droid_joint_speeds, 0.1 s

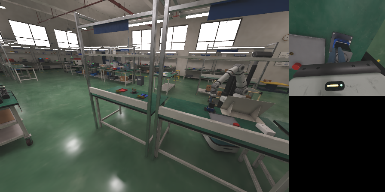R joints 71 31 105 0 44 24, 231 -493 950, 0 0 -100, -100 9 0, 8. Torso joints 517. Base. Camera 1557 -1317 1492, -93 -8 -37, -10 99 3

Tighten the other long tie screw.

[0.01, 0.00, 0.00, 0.00, 0.00, 0.06, 1.00, 0.000, 0.000, 0.000, 0.00]
